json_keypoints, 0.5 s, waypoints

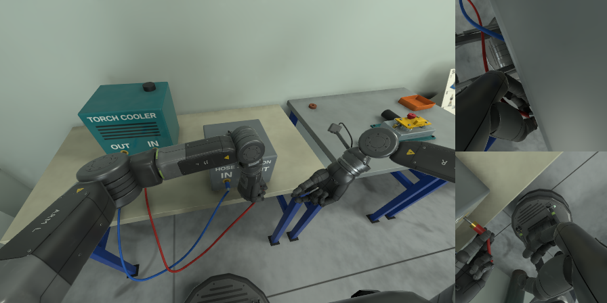R 298 -247 121, -19 94 -29, 5 -29 -96, 24, tips 15 27 124, 24 66 126, 6 66 125, -10 40 66, -21 39 60. L 365 -173 57, 11 -71 -70, 37 -62 69, 1, tips 11 -39 124, 25 -57 126, 5 -55 125, -10 -44 56, -22 -41 51. Base. Head -9 46. Camera 78 -15 562, 68 -10 -73, -15 -99 0
{"right": {"points": [320.1, -359.5, 155.8, 296.5, -240.7, 141.5, 298.5, -253.4, 99.6], "thumb": [15.0, 27.3, 124.4], "index": [24.0, 66.2, 125.6], "middle": [6.4, 65.9, 125.0], "ring": [-9.6, 40.2, 65.8], "little": [-21.0, 38.8, 60.0]}, "left": {"points": [351.2, -88.5, 141.3, 368.9, -179.8, 64.8, 361.1, -166.5, 50.0], "thumb": [11.2, -39.4, 123.5], "index": [25.0, -56.6, 126.2], "middle": [5.2, -55.1, 125.0], "ring": [-9.8, -43.6, 55.7], "little": [-21.6, -41.4, 50.7]}, "base": [0.0, 0.0, 0.000], "head": [-0.151, 0.798]}

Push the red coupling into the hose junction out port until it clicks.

{"right": {"points": [320.3, -359.5, 155.7, 296.7, -240.7, 141.2, 298.7, -253.3, 99.7], "thumb": [15.1, 27.6, 124.4], "index": [24.0, 66.1, 125.6], "middle": [6.4, 65.4, 124.8], "ring": [-9.7, 40.2, 65.2], "little": [-20.7, 38.7, 59.9]}, "left": {"points": [358.3, -88.2, 141.0, 376.0, -179.0, 64.0, 368.7, -166.6, 50.2], "thumb": [18.4, -66.3, 111.5], "index": [20.2, -40.1, 119.2], "middle": [5.2, -42.6, 118.5], "ring": [-10.0, -43.4, 55.7], "little": [-20.9, -40.6, 51.5]}, "base": [0.2, 0.0, 0.000]}
